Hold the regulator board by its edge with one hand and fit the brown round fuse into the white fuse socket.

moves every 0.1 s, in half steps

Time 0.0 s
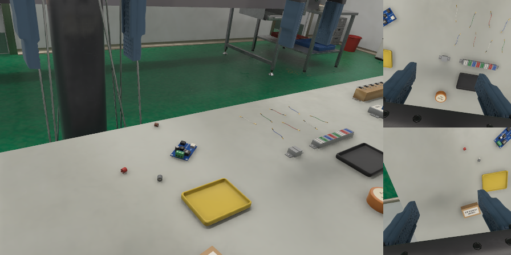C530 R473531328500600500584500555094e428495390 L554533388500600500584500555094e513499452

hold
R503504505500498500500 L500500500500502500500
R507512514500496500500 L500500500500506500490
R516528530500490500500 L500502500500516500500
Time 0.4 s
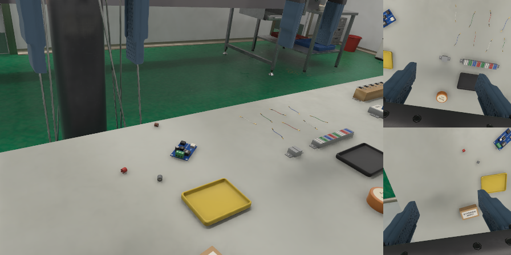C530 R474532329500600500583500556094e428496391 L554533388500600500585500553094e513499452

R530544545500482500496 L500504500500524500481
R537558559500478500500 L500506502500530500500
R540564565500476500494 L500506502500534500491
R541566568500474500500 L500506502500534500500
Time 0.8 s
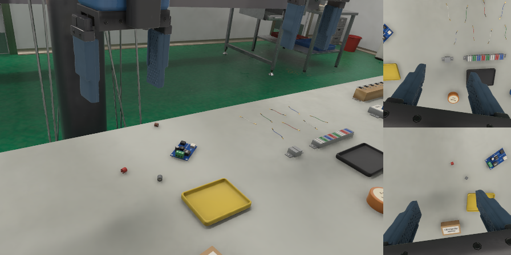C530 R482546343500600500571500570088e428500399 L554534388500600500595500530067e512499452

R543568568500474500500 L500506500500534500492
R541568568500474498500 L500508500500536500500
R541568568500474498495 L500508500500536500491
R542566566500474498500 L500506500500534500500
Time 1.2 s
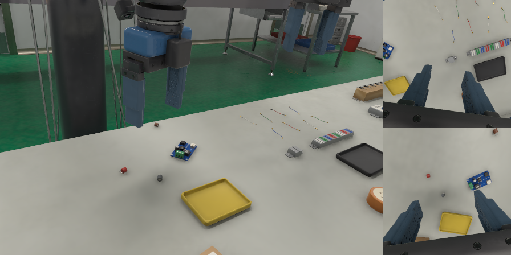C530 R491561358500600500556500583083e429503407 L554536388500600500600500503050e512500452

R542566566500474500500 L500506500500534500493
R542564566500474500500 L500506502500532500500
R538560561500476498500 L500506502500530500500
R531546547500482498500 L500504500500524500500
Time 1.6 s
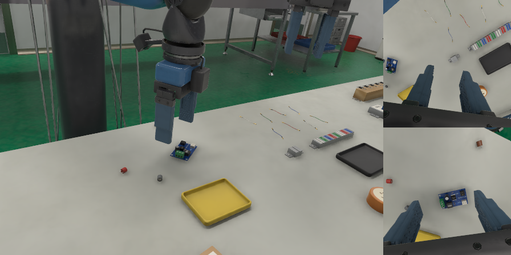C530 R499574371500600500541500591083e432504412 L554537388500600500598500482043e512500453

R520530533500488500497 L498502500500516500500
R509516516500494500497 L498500500500508500500
R501504506500498498497 L498500500500502500497
R500498500
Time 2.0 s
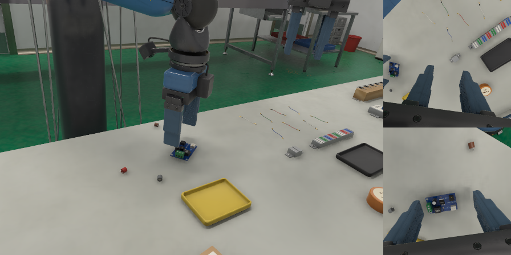C530 R502578376500600500535500594080e433503413 L554538388500600500597500474043e512500453

hold
R500500500
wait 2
R500500498500500500494
R497504493
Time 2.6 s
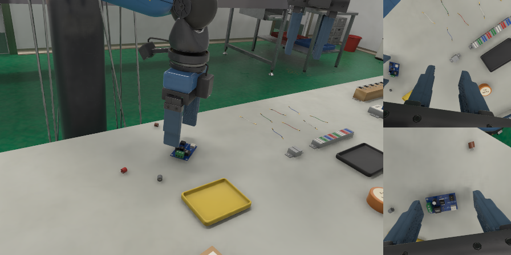C530 R502578375500600500535500594080e433503413 L554538388500600500597500474040e512500453

R497508487500498500489
R499518485
R499526487
R499526494
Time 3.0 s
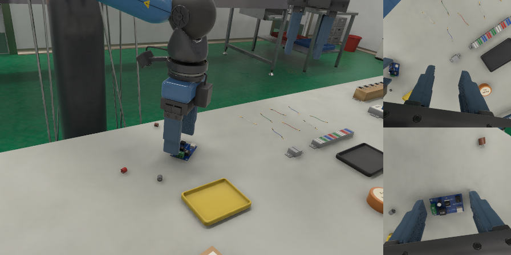C530 R501582372500600500534500594069e435502411 L554538388500600500597500474040e512500453

R500522498
R500512500
R500504500
R500502502
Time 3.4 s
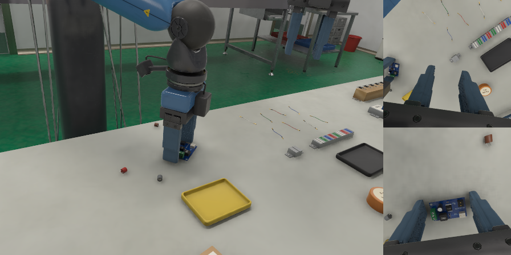C530 R501586372500600500534500594069e436501410 L554538388500600500597500474040e512500453

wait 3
R500500500500500500460
R500500500500500500460
R500500500500500500460
hold
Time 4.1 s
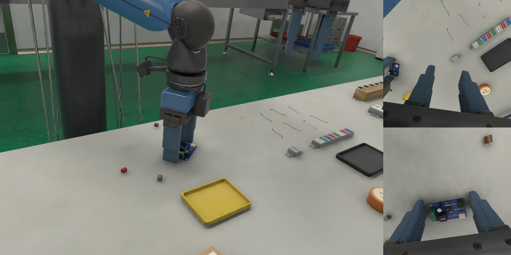C530 R501586372500600500534500594069e436501410 L554538388500600500597500474040e512500453

hold
R500500500500500500460
R500500500500500500490
R500500500500500500490
R500500500500500500490
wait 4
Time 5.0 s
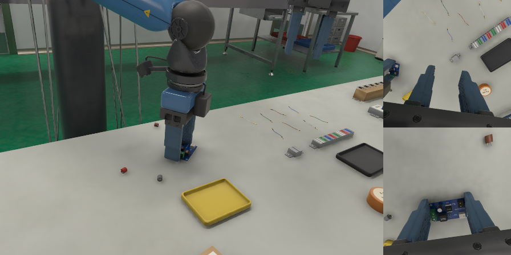C530 R501586372500600500535500594054e436501410 L554538388500600500597500474040e512500453

R500490500 L500500500500512500500
R500480500 L500500500500528500500
R498468500502496498500 L500498500500552500500
R498462498503490495500 L500498502500570500500
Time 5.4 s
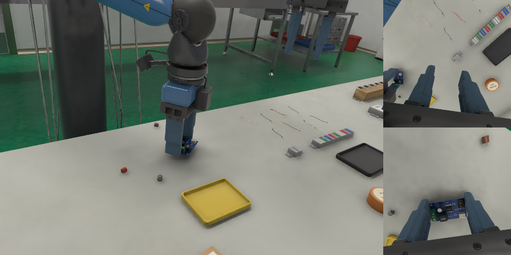C530 R501583372500600500534500594054e435502411 L554538388500600500592500460040e512500452

R497470495507484487500 L498500502500562500500
R496482491510478482500 L496502501500548500500
R496488489510474480500 L492504500500540500500
R498490489509472477500 L484508501500538500500
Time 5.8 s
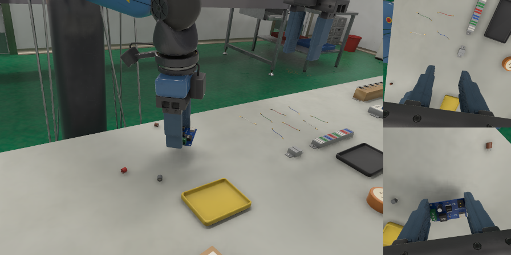C530 R501577370512599508517490598054e429504411 L553538388500600500563500422040e511500453

R498490489507472477500 L464518505500538500500
R496490489507472475500 L443528507498536500500
R496490489505472475500 L423540509498534500500
R496490489503472474500 L410546510500532500500
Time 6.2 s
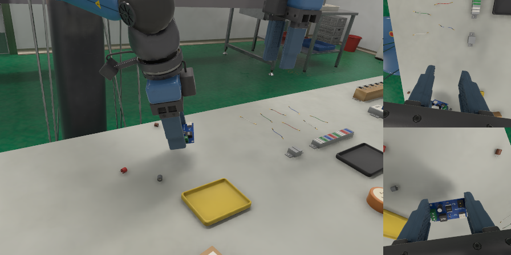C530 R500575368527595518493484598054e425506409 L542545389500600500539500408040e504505458

R496488491503474474500 L406550511500532500500
R496488489504474472500 L404552511500532500500
R496490489502474472500 L406550511500532502500
R496490489502476472500 L406550511500530502500
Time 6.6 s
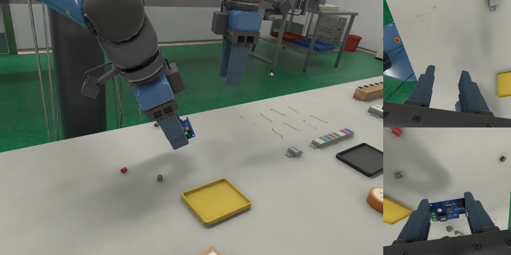C530 R500572365542587527470485594054e421506406 L521556391500600500515500401040e495510466

R496488489500476471500 L406550511500530500500
R499486487498476471500 L406550511500532500500
R496488489498478471500 L404550511500532502500
R496488489497482473500 L406550509500530502500
